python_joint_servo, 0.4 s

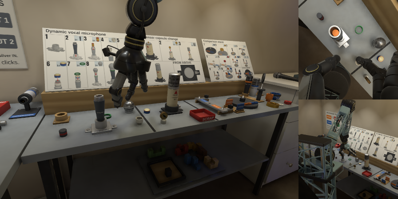R joints 17 35 33 124 123 -19 -56, 643 114 123, 23 8 -97, 47 -88 4, 45, tips 0 -35 176, 30 124 158, 0 33 178, -30 122 160. Torso joints 505. Camera 208 376 293, 71 -62 -33, -65 -76 3
arm.servo_j([0.300, 0.616, 0.569, 2.167, 2.145, -0.325, -0.984])
arm.gripper.move(0.045)
arm.move_thumb(0.000, -0.035, 0.176)
arm.move_index(0.030, 0.124, 0.158)
arm.move_middle(0.000, 0.033, 0.178)
arm.move_ring(-0.030, 0.122, 0.160)
torso.move(0.505)

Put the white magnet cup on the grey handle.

arm.servo_j([0.190, 0.618, 0.320, 2.230, 1.947, -0.104, -0.854])
arm.move_index(0.030, 0.125, 0.157)
arm.move_ring(-0.030, 0.124, 0.157)
